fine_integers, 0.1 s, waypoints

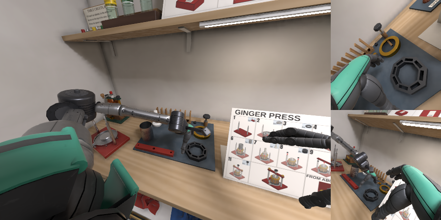R 375 1 272, -4 64 -77, 49 68 54, 96, tips 15 -12 123, 21 106 124, 4 106 125, -13 107 122, -28 104 102. L 453 299 77, 1 1 -100, -95 -31 -1, 96, tips 15 21 118, 21 -115 119, 4 -115 120, -12 -116 116, -28 -113 96. Base. Head 46 26. Camera 107 66 504, 58 64 -49, 71 -70 -7
37482,62,27160,-6863,-26829,-9551,9600,1494,-1204,12306,2111,10565,12424,395,10633,12532,-1254,10669,12162,-2815,10436,10223,45282,29941,7674,-25299,18378,59,9600,1498,2111,11798,2119,-11499,11910,384,-11518,12007,-1243,-11623,11630,-2834,-11266,9621,0,0,0,7989,4518

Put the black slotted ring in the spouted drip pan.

37393,6,27117,-6947,-26813,-9555,9600,1492,-1200,12307,2112,10562,12425,393,10631,12533,-1256,10666,12164,-2816,10434,10224,47647,26158,5656,-25733,17746,-125,9600,1501,2129,11739,2114,-11514,11903,384,-11572,11996,-1248,-11619,11641,-2835,-11335,9553,12,10,-9,7804,4434
